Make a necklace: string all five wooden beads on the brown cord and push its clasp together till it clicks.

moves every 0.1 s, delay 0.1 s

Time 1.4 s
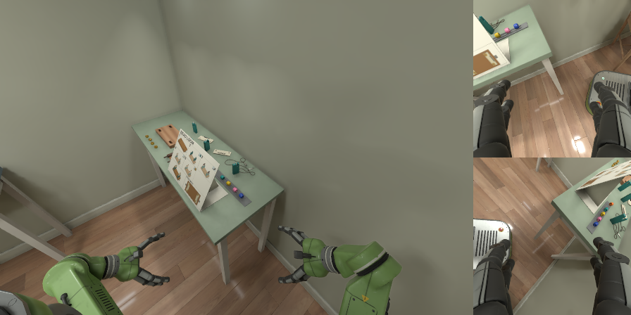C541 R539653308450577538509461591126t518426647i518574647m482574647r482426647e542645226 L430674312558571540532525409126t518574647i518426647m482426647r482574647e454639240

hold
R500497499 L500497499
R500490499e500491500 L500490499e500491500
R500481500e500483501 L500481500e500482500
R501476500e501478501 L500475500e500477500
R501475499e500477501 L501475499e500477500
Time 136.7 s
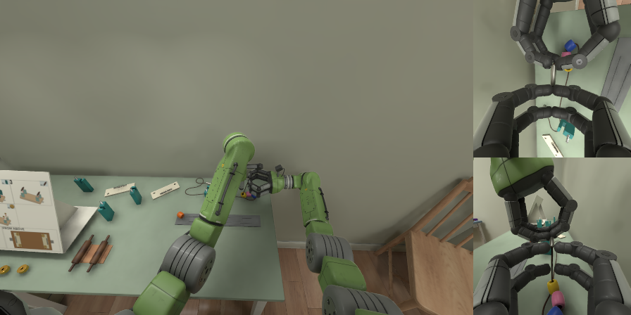C541 R510640373400503502502500600003t519491630i518510630m482510631r482490631e559626296 L498636373497593538500538407000t518507630i518494631m482494630r482506630e471615288

Rt500498500i500500499m500495500r500505500
Ri500500499m500495500r500505500
Rm500494499r500506499
Rt500502499i500498499m500497497r500503497
Rt500505498i500493497m500492494r500508494
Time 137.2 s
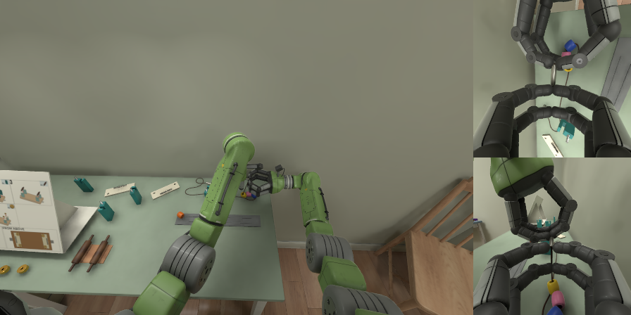C541 R510640373400503502502500600003t519490630i518509630m482506632r482494633e559626296 L498636373497593538500538407000t518507630i518494631m482494630r482506630e471615288

Rt500506497i500492496m500491493r500509493
Rt500504498i500494497m500493496r500507496
Rm500493496r500508496
Rt500505497i500493496m500492495r500508495
Ri500492496m500491495r500509495
Rt500506497i500491495m500490494r500510494
Li500505496m500503498r500497498
Rt500507496i500489494m500488493r500512493 Lt500499500i500502499m500501500r500499500
Lt500501500i500499500m500499500r500501500
Rt500508495i500487493m500487492r500513492 Lt500502500m500499500r500501500
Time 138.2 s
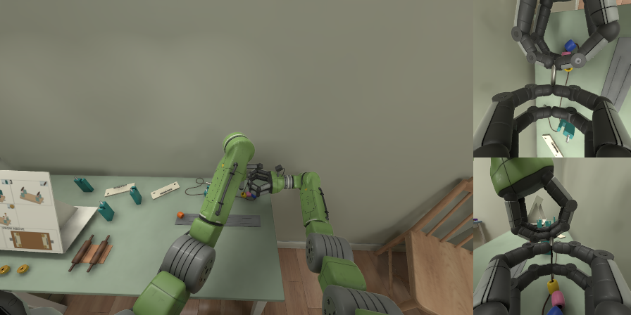C541 R510640373400503502502500600001t519491631i518508631m482506631r482494631e559626296 L498636373497593538500538407000t518507631i518493631m482494630r482507630e471615288

Lt500503500i500498500m500498500r500502500
Lt500503500i500497500m500497500r500503500
Lt500506500i500493500m500494500r500506500
Lt500510501i500488500m500489500r500511500
Lt500512501i500487500m500487500r500512500
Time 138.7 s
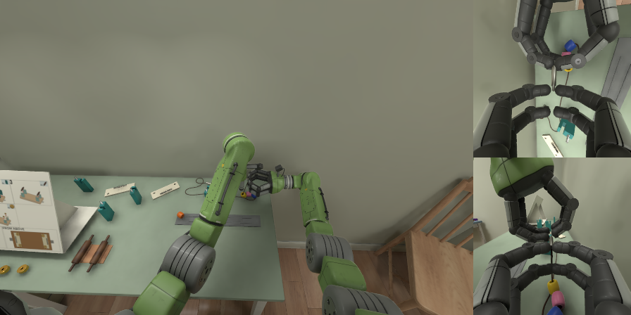C541 R510640373400503502502500600001t519491631i518508631m482506631r482494631e559626296 L498636373497593538500538407008t518512631i518489631m482489630r482511630e471615288

Lr500510500
Lt500504500
Lt500501499
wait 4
L499499498
L494494496
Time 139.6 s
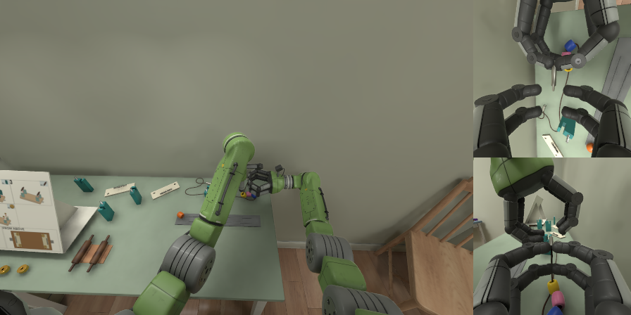C541 R510640373400503502502500600001t519491631i518508631m482506631r482494631e559626296 L498636373497593538500538407029t518523631i518477631m482477630r482523630e471615288

L488490494500500499500
L485492489499502494500
L484497485497503490500
R495499499 L482501481495504486500
R491499499 L482504479495505485500
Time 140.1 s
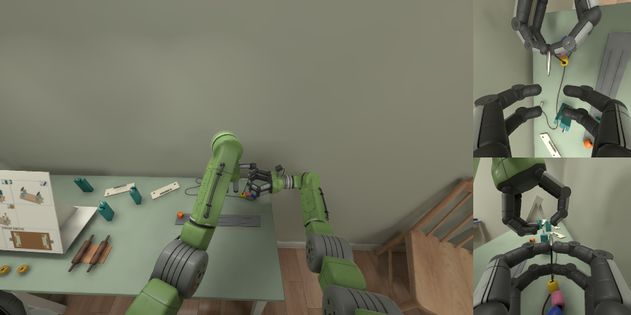C541 R510640373400503502502500600001t519491631i518508631m482506631r482494631e559626296 L493634369505593536501536407029t518522631i518477631m482477630r482523630e466616285

R490499499 L482506477495506484500
R490499499 L483508477494506484500
R491499499 L483509477494505484500e480509483
R492499499 L483511477494505483500e481510483
R495499499 L483512478494506483500e483510485
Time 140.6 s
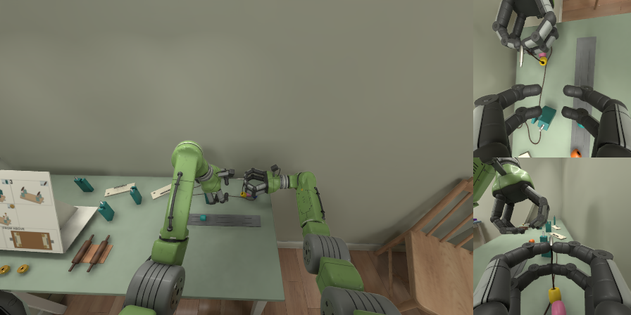C541 R505640373400503502502500600001t519491631i518508631m482506631r482494631e557626296 L485637357535590526501527404029t518522631i518477631m482477630r482523630e454620275

L483514479494506484500
L484515481495505484500
L485516483495505484500
L484517486494506484500
L485517489495506485500
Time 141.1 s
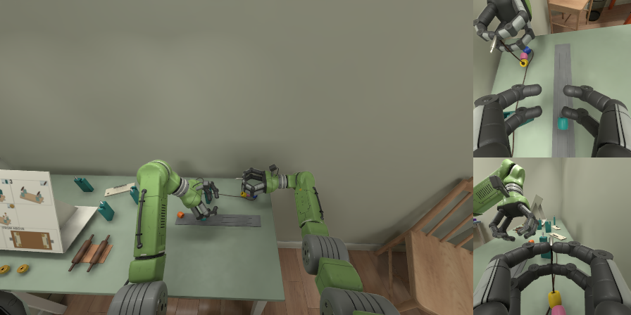C541 R504640373400503502502500600001t519491631i518508631m482506631r482494631e556626296 L477644347562577513498518402029t518522631i518477631m482477630r482523630e447624267

L486516493496505486500
L489514495496504487500
L492510497497503491500
L495507498498502495500
R500499498501500500500 L498502499499501498500
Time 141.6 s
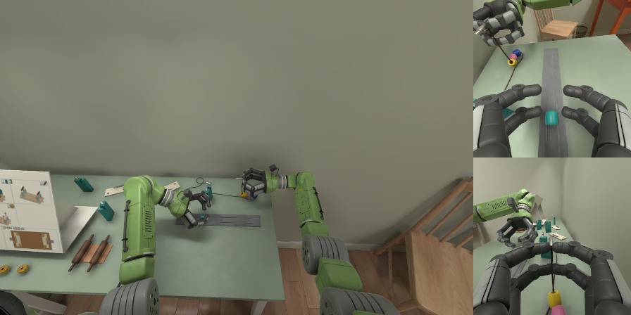C541 R504640373400503502502500600001t519491631i518508631m482506631r482494631e557626296 L471651343580560501493511401029t518522631i518477631m482477630r482523630e442625268

hold
L500499499
hold
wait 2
R501499499 L501500499
R501499500
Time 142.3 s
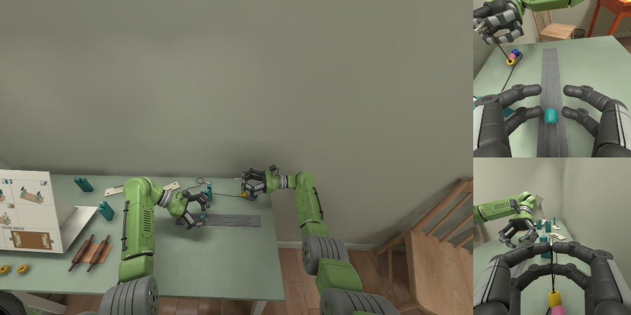C541 R504640373400503502502500600001t519491631i518508631m482506631r482494631e556627296 L470652343581559500492511401029t518522631i518477631m482477630r482523630e442625269

hold
hold
hold
L500501499502500502500
L500503499504500504500
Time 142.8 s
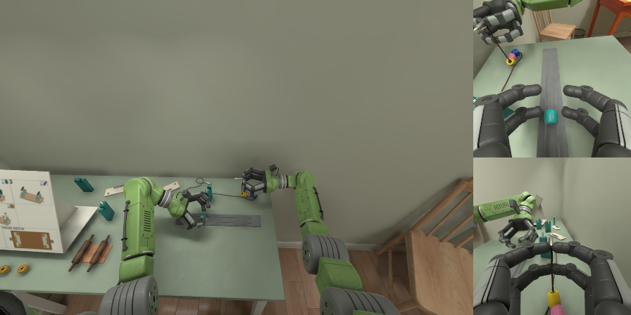C541 R504640373400503502502500600001t519491631i518508631m482506631r482494631e557626296 L471652343581559500492511401029t518522631i518477631m482477630r482523630e442625269

L501505499505500506500
L501507499506500506500
L500509500505500505500
L500510500503500504500
L500511501
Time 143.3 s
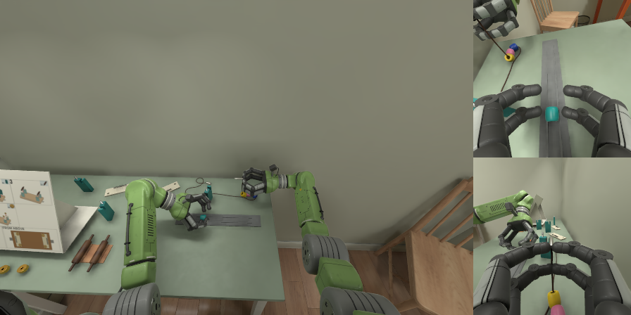C541 R504640373400503502502500600001t519491631i518508631m482506631r482494631e556626296 L471656343575566505491518402029t518522631i518477631m482477630r482523630e443628266

L500509501
L500505500
hold
hold
Lt500496500i500503500m500502500r500498500
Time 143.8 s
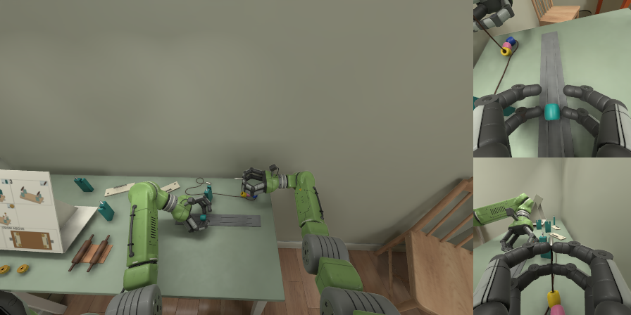C541 R504640373400503502502500600001t519491631i518508631m482506631r482494631e557626296 L471660344574567506491519402029t518522631i518477631m482477630r482522630e444629266

Lt500494500i500505500m500505500r500496500
Li500505500
Li500505500m500505500r500496500
Lt500502500i500501499m500501500r500499500
Lt500501499i500503498m500503499r500497499
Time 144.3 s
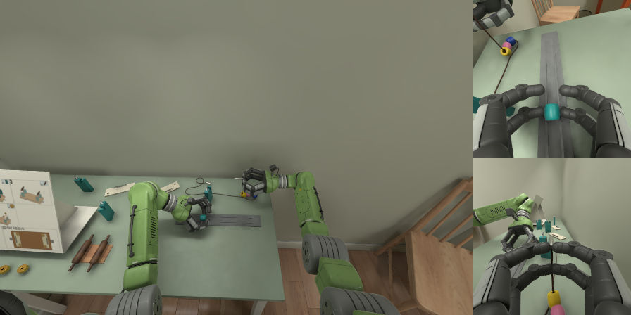C541 R504640373400503502502500600001t519491631i518508631m482506631r482494631e557626296 L471660344574567506491519402019t518517631i518482631m482482630r482519630e444629266

Lt500498498i500506497m500506497r500493497
Lt500495497i500509496m500509495r500490495
hold
Lt500496498i500506497m500509496r500488495
Lt500497500i500503499
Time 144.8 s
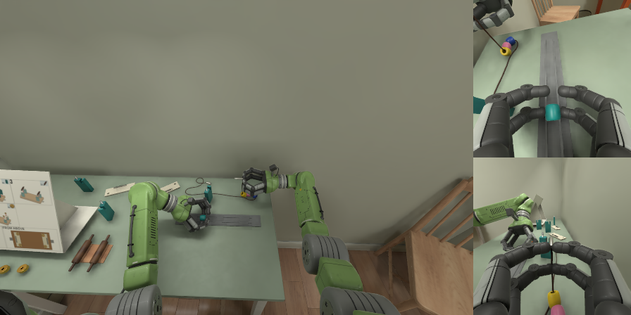C541 R504640373400503502502500600001t519491631i518508631m482506631r482494631e557626296 L471660344574567506491519402008t518514628i518490627m482484629r482519630e444629266

Lt500498500
Lt500503503i500492505m500500502r500497500
Lt500504503r500496500
Lm500500502r500495500
hold
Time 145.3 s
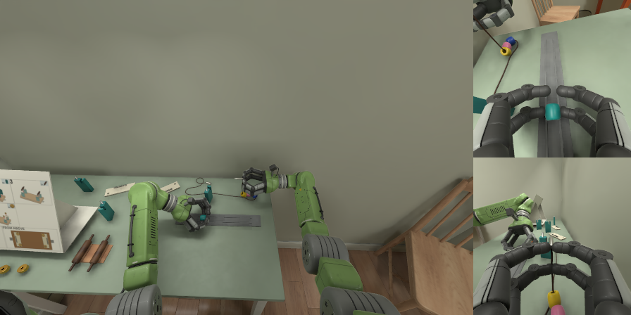C541 R504640373400503502502500600001t519491631i518508631m482506631r482494631e557626296 L471660344574567506491519402010t518514629i518488629m482483631r482519631e444629266

Lr500494499
Lr500494498
R501500499 Lm500502499r500493498
Lm500503499
Lr500492498
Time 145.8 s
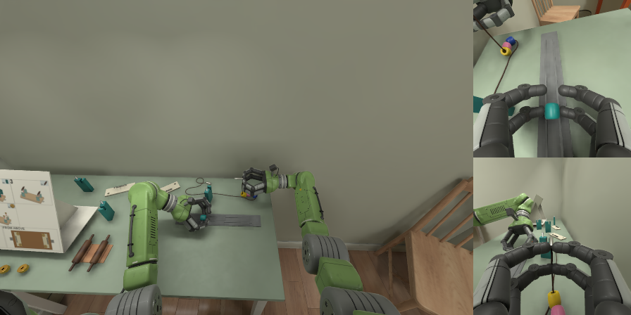C541 R504640373400503502502499600001t519491631i518508631m482506631r482494631e557626296 L470660344574567506491519402015t518516631i518485631m482483632r482518632e444629266

R500499499 Lr500492497
Lm500504498r500491497
L501497500
L501490498r500491496
L504480498500500500500m500504498r500490496
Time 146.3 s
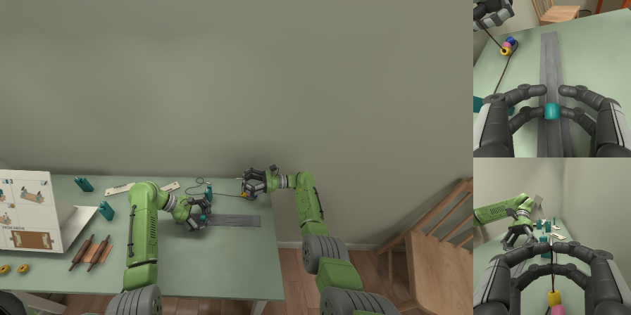C541 R504640373400503502502499600001t519491631i518508631m482506631r482494631e557626296 L470660344574567506491519402015t518516631i518485631m482483631r482518632e444629266

L510473499499500500500m500505498r500491496
L517468503497499501500m500506497r500492496
L522464510496498501500m500507497
L526466520495498501500m500508497
L527473529494498501500r500493496e505483536
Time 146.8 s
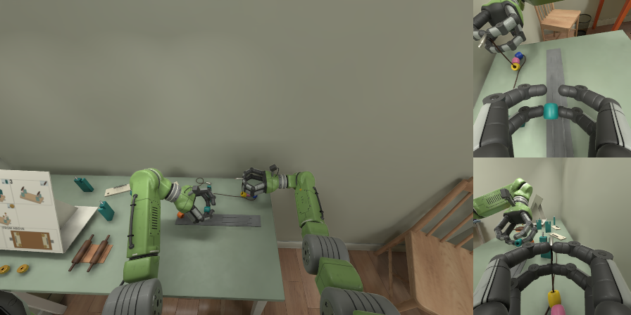C541 R504640373400503502502499600001t519491631i518508631m482506631r482494631e557626296 L477645346573568505492515401015t518516631i518485631m482481632r482515631e445623269

Re500500501 L526480537494497502500m500509496e506484542
L524485541494497502500e507482543
Re500498502 L522488540495497501500r500493496e508481542
L520490535496497501500m500510496
L517491527498498501500
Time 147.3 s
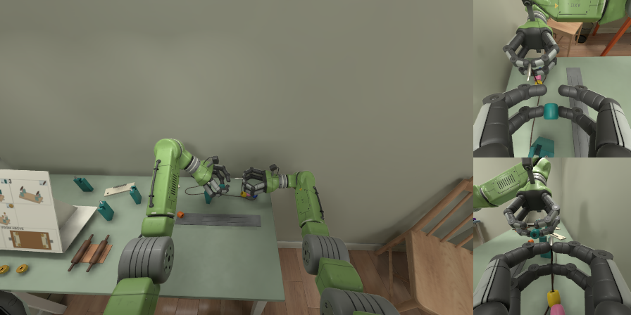C541 R504640373400503502502500600001t519491631i518508631m482506631r482494631e556626296 L490635364571570499496503400015t518516631i518485631m482482631r482516631e448612290

L513494516499498501500
L509498507m500510495
hold
Lm500510495r500492495
Lm500510495
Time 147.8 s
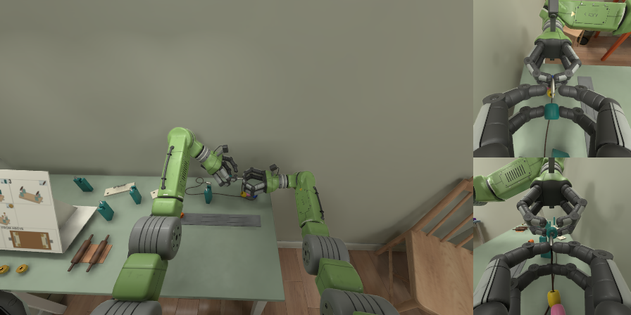C541 R504640373400503502502500600001t519491631i518508631m482506631r482494631e556626296 L497633373570571499498500400015t518516631i518485631m482483631r482516631e451607299

Lm500511495
L500499499
Re500490503 L501499499m500511496r500491496
L505500498500500499500
L508501497r500490496
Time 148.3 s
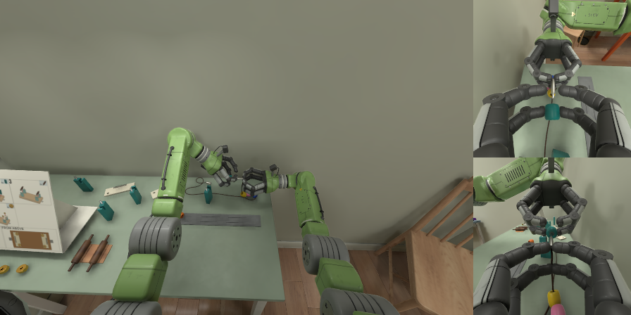C541 R504641373400503502502500600001t519491631i518508631m482506631r482494631e556626296 L497633373570571499498500400015t518516631i518485631m482484630r482517630e451608298

L510502497
L510499498
L510499499r500489495
L510499499
L510499499m500510495
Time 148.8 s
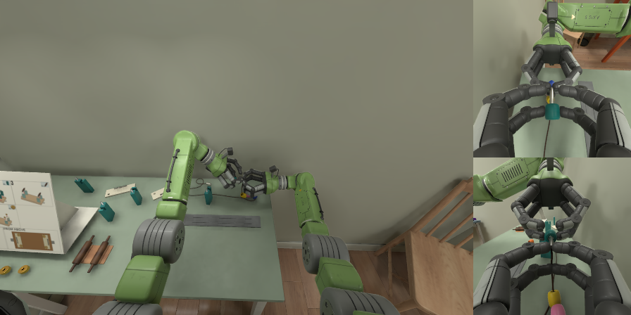C541 R504642373400503502502500600001t519491631i518508631m482506631r482494631e556626296 L502635372571571499498500400015t518516631i518485631m482484631r482517631e453609298

L509499499r500488495
L509499499
L508499498
hold
Lr500488494
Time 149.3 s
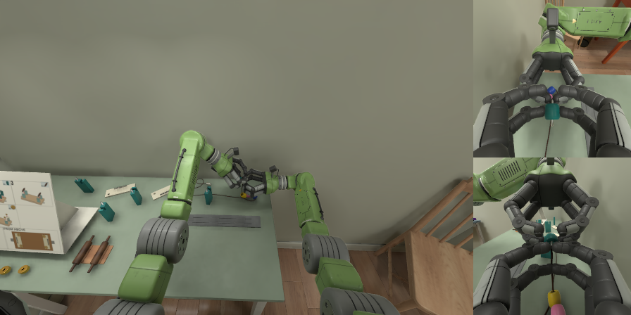C541 R504642373400503502502500600001t519491631i518508631m482506631r482494631e556626296 L507635372571571499498500400015t518516631i518485631m482484631r482517631e455609298

Lr500487494
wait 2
Lt500502500i500498500m500509495r500489494
Lt500506500i500493500m500504495r500494495
Lt500506500m500503495r500495495
Lm500502496r500497496
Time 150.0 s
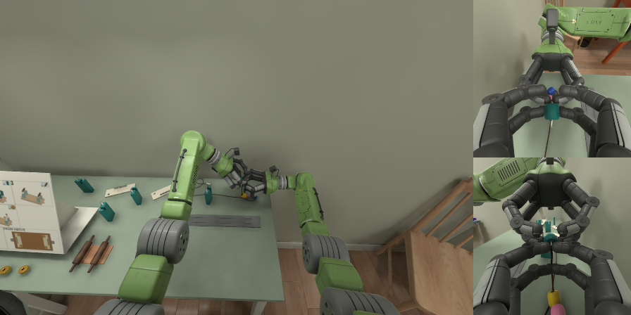C541 R504642373400503502502500600001t519491631i518508631m482506631r482494631e556626296 L507635372571571499498500400019t518518631i518483631m482483630r482517630e455609298

Lm500502497r500498497
Lm500501499r500499498
Lr500499499
Lm500500501r500501500
Lm500499501
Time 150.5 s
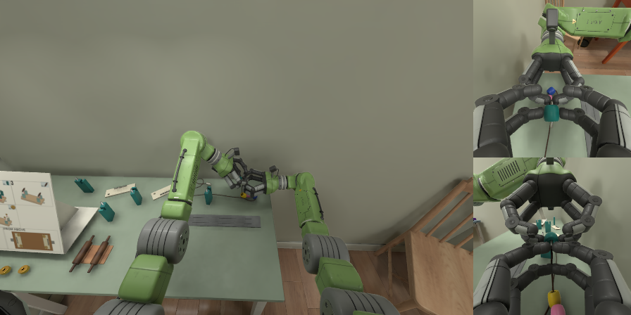C541 R504642373400503502502500600001t519491631i518508631m482506631r482494631e556626296 L507635372571571499498500400028t518522631i518478631m482482628r482517628e455609298

L500499499r500502501
Lm500498501r500502502
L498500499502499503500m500498501r500502502
L494500498503498506500m500498502r500503502
L490500497505498510500m500498501
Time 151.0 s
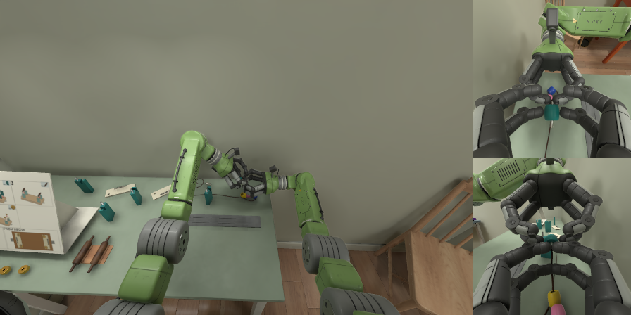C541 R504642373400503502502500600001t519491631i518508631m482506631r482494631e556626296 L507635373570572500499501400028t518522631i518478631m482480629r482520629e455609298

L487501497507497514500
L486501497508497517500
L486501497508497517500t500498500i500502500m500501500r500498500
L486501497508496517500t500494500i500505500m500505500r500495500
L488502498508496518500
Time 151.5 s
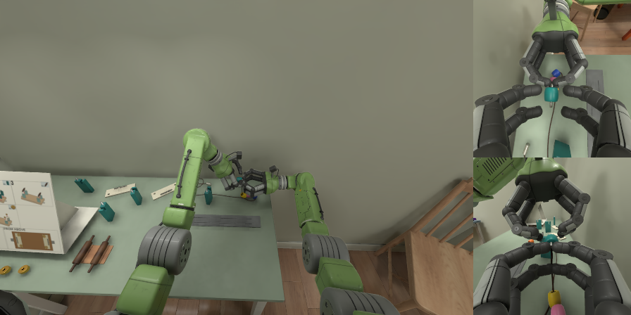C541 R504642373400503502502500600001t519491631i518508631m482506631r482494631e556626296 L500636372550586513502514401028t518522631i518478631m482478630r482522631e458611293

L491501499508496518500i500505500m500505500r500495500
L493501500508496517500t500498500i500505500m500505500r500495500
L494502500508496517500t500498500
L495502500507497517500t500498500i500503500
L496502500507497515500t500500499i500503499m500503499r500497499
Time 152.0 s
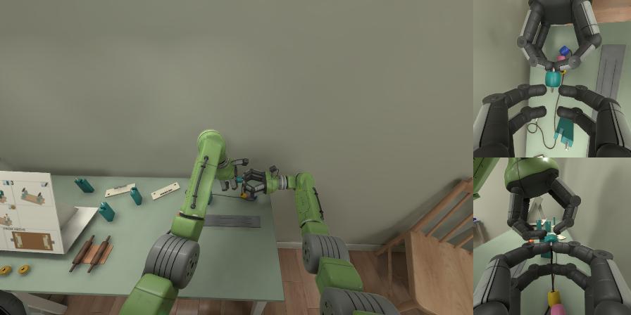C541 R504642373400503502502500600001t519491631i518508631m482506631r482494631e556626296 L494638373519594529503529404014t518515631i518485631m482485630r482514631e463614288

L497501500506497513500t500501500i500501500m500501500r500499500
L499500499504498509500t500499499i500503499m500503499r500497499
L501499499502499505500t500495497i500508496m500507496r500493496
L502500499t500498500i500499500m500499500r500501500
Lm500498501
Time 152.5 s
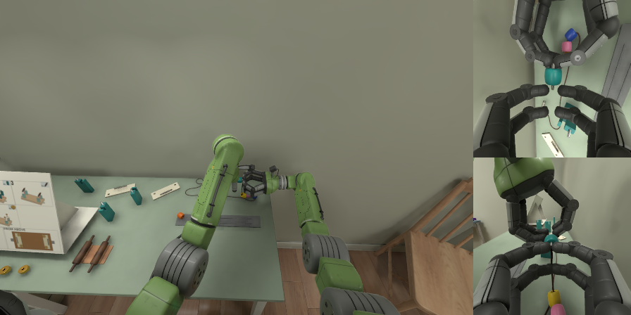C541 R504642373400503502502500600001t519491631i518508631m482506631r482494631e556626296 L492638373499593537500537407009t518514629i518489629m482489629r482511629e467616286

hold
Lt500500501i500500501m500500501r500500501
Lt500495501i500504501m500504501r500496501
hold
Lt500495500i500505500m500504500r500495500
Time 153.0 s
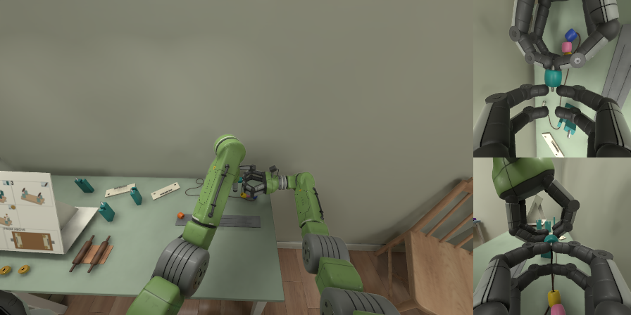C541 R504642373400503502502500600001t519491631i518508631m482506631r482494631e556626296 L493638373499593537500537407008t518512630i518488630m482488630r482512630e468616286

Lt500496500i500505500m500505500r500495500
Lt500500499i500502499m500501499r500499499
Lt500498497i500505496m500504497r500496497
Lt500496496i500508494m500507495r500494495
Li500507495
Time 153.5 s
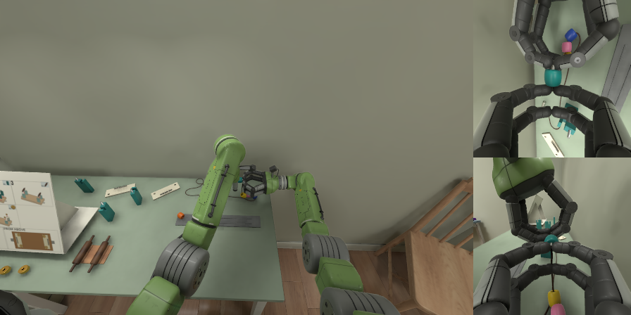C541 R504642373400503502502500600001t519491631i518508631m482506631r482494631e556626296 L493638373499593537500537407001t518509631i518492631m482493630r482507630e468616286

Li500505498m500505498r500495498
hold
Lt500496499
hold
Rt500509494i500487491m500486491r500514491
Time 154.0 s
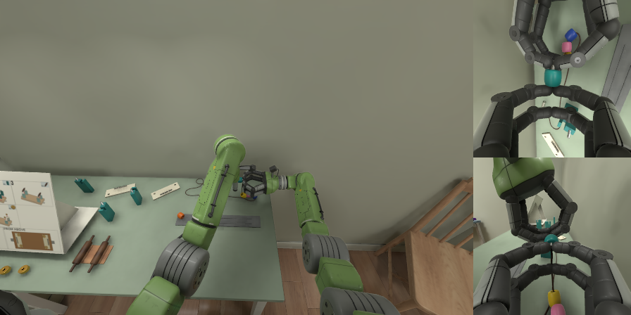C541 R504642373400503502502500600001t519491631i518508631m482506631r482494631e556626296 L493638373499593537500537407000t518508630i518493630m482494629r482506629e468616286

Rt500507495i500490493m500490493r500510493 Lt500496498i500506497
Rt500501498i500498497m500499497r500501497
Rt500496499i500504499m500506499r500494499
Rt500495500i500506500m500508500r500492500
Rt500495501i500506501
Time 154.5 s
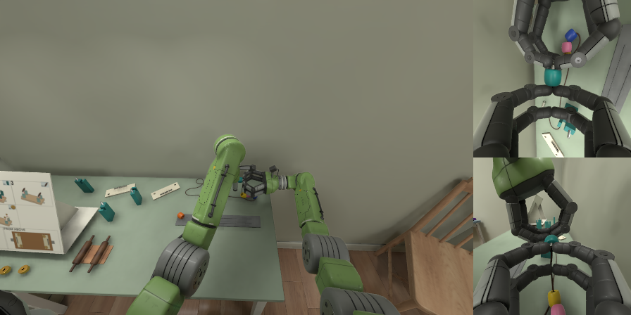C541 R504642373400503502502500600003t519490630i518509630m482508630r482492630e556626296 L493638373499593537500537407000t518507630i518493630m482494629r482506629e468616286

Rt500498501
Ri500501500
Ri500501500m500501500r500499500
Rt500494500i500506500m500506500r500494500 L500498499500500503500
Rt500490500i500510500m500510500r500490500 L500496499500500507500
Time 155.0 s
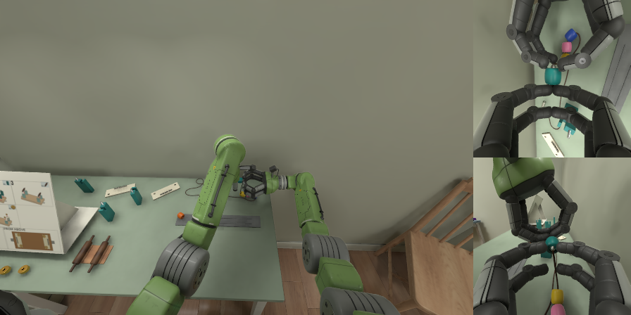C541 R504642373400503502502500600011t519486631i518514631m482514631r482486631e556626296 L493638373499593537500537407000t518507630i518493630m482494629r482506629e468616286

Re500498502 L501494499500500511500e512497506
L501492499501500516500
L502491499501500519500
L502490499500500519500m500506498
L502490499500500519500
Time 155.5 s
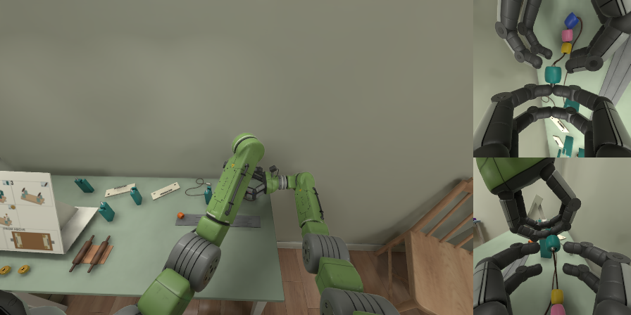C541 R504642373400503502502500600031t519476631i518524631m482523631r482477631e556626296 L493635373474589538490536407000t518507630i518493630m482494629r482506629e474613288

L502491498500500519500i500507497
L503492498500500519500r500494497
L503492499500500519500
L503493499500500519500
L503493499501500519500
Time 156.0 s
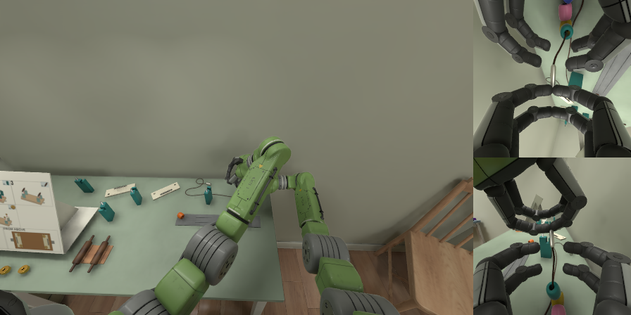C541 R504642373400503502502500600031t519476631i518524631m482523631r482477631e556626296 L493630374445575537478530407000t518507631i518493631m482494630r482506630e484609291

L503493499501500518500
L503494498500500516500
L502496498500500512500
L501498499500500508500
L499498499501500504500
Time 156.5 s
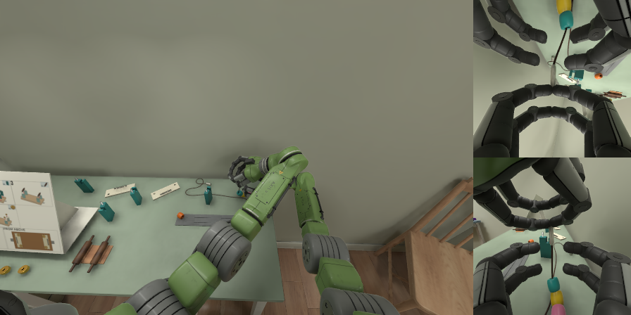C541 R504642373400503502502500600031t519476631i518524631m482523631r482477631e556626296 L495627373426557537471523407000t518507631i518493631m482494630r482506630e492606292

hold
L498500499500501497500
L498501499500501493500
L496503499500500489500
L495504499500499485500
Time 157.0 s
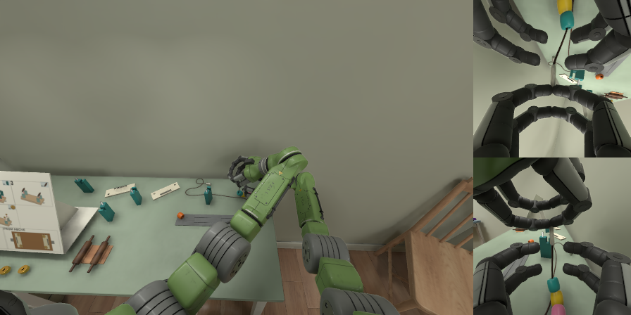C541 R504642373400503502502500600031t519476631i518524631m482523631r482477631e556626296 L495628373429559538471524407000t518507631i518493631m482494630r482506630e491607291

L495505499500500482500
L495505499500500481500
L495506499500500481500
Rt500503500i500498500m500498500r500502500 L495506499500500481500
Rt500507500i500495500m500495500r500505500 L496506498500500481500
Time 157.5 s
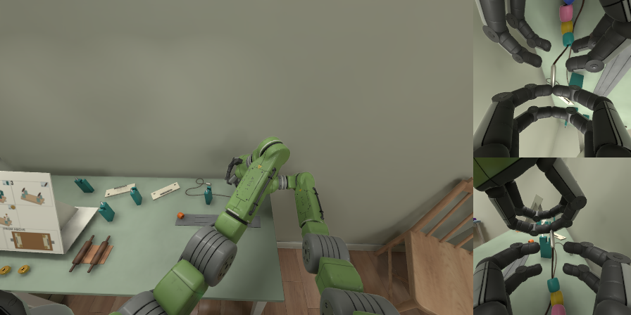C541 R504642373400503502502500600031t519476631i518524631m482523631r482477631e556626296 L493632374452579538481533407000t518507631i518493631m482494630r482506630e484609290

L496506499500500481500
Ri500495500m500495500r500505500e500498502 L496507499499500481500e483509500
Ri500495500m500495500r500505500 L496507499499500481500
Rt500501500 L498506499500501483500
Rt500499500i500499500m500499500r500501500 L499505499500501485500
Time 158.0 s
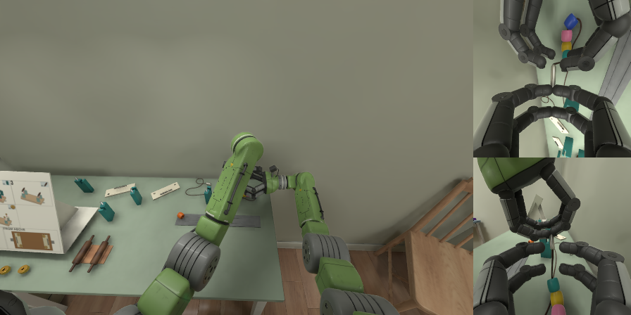C541 R504641373400503502502500600018t519483631i518517631m482517631r482483631e556625296 L493636373482591537493537407000t518507631i518493631m482494630r482506630e474613289

Rt500501498i500496498m500496498r500504498 L499503499500501488500
Rt500500499i500499500m500499500r500501500 L498502499500501492500
Rt500502499i500497499m500497499r500503499 L499500499500501496500
Rt500505499i500492497m500493497r500507497 L500500499500500498500
Rt500501501i500501501m500501501r500499501
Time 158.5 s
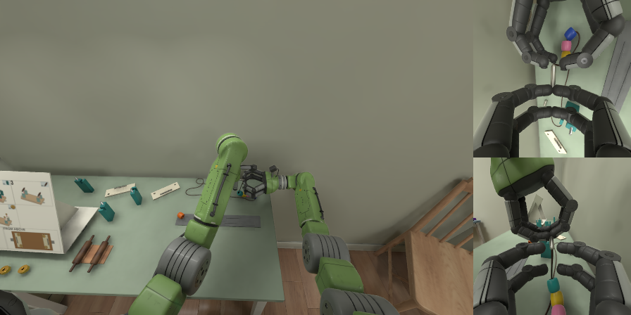C541 R504641373400503502502500600014t519484630i518514630m482514630r482486630e556625296 L493637373497593538497538407000t518507631i518493631m482494630r482506630e469616287

Ri500502501
L499499499
hold
Rm500501500r500499500
L498499499
hold
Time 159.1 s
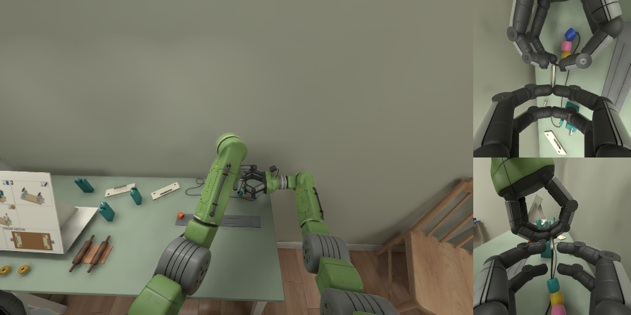C541 R504641373400503502502500600013t519485631i518514630m482515631r482485631e556625296 L493637374497593538497538407000t518507631i518493631m482494630r482506630e469616287

hold
hold
L500499499500501498500
L499500499500501496500
L499501499500502493500
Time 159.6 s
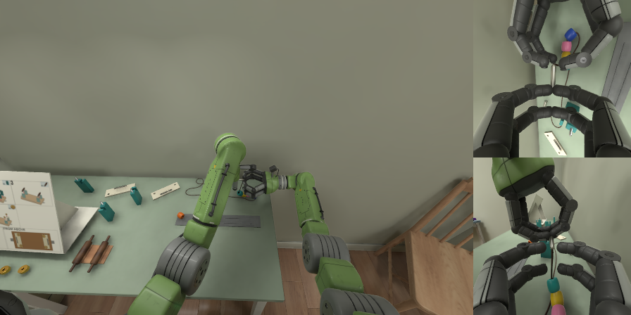C541 R504641373400503502502500600014t519485631i518514630m482515631r482485631e556625296 L493637374499593538497538407000t518507631i518493631m482494630r482506630e468616287

L499501499500502492500
L499500499500502494500
L499500500500501496500
hold
hold
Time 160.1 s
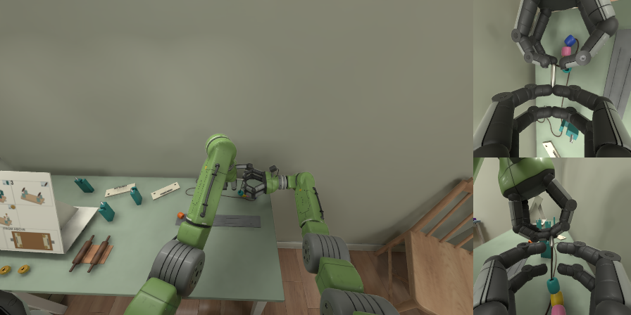C541 R504641373400503502502500600014t519485631i518514630m482515631r482485631e556625296 L493638374509592537499538407000t518507631i518493631m482494630r482506630e465617286

hold
hold
hold
L500499498
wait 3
Rt500506500i500495500m500495500r500505500
hold
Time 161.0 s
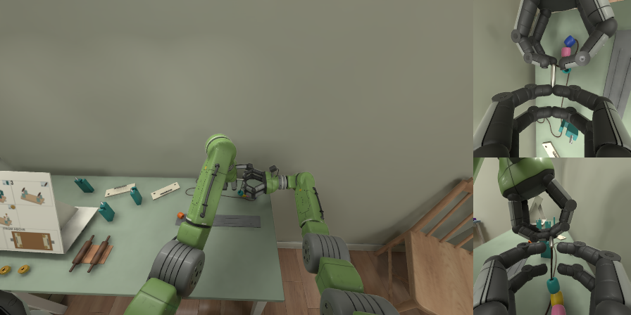C541 R504641373400503502502500600014t519485631i518514630m482515631r482485631e556625296 L493638374509592537499538407000t518507631i518493631m482494630r482506630e465617286

Ri500495500m500495500r500505500
Rt500504500i500495500m500495500r500505500
Rt500503500i500495500m500495500r500505500
Rt500503500i500495500m500495500r500505500
Rt500498500i500500499m500495500r500505500
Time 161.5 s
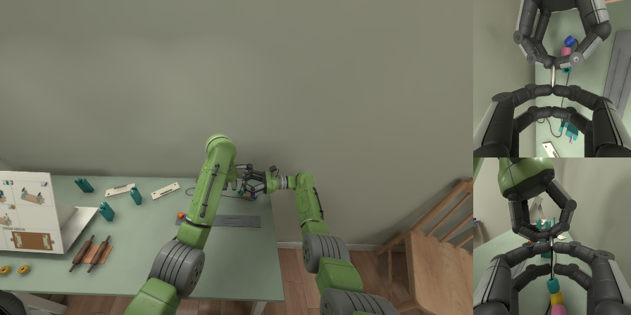C541 R504641373400503502502500600001t519491631i518509631m482508631r482492631e556625296 L493638374509592537499538407000t518507631i518493631m482494630r482506630e465617286

Ri500500499m500494500r500506500
Rt500499499m500494499r500506499
Rt500503498i500497498m500496497r500504497
Rt500506497i500493496m500492494r500508494
Rt500505498i500494497m500493495r500507495
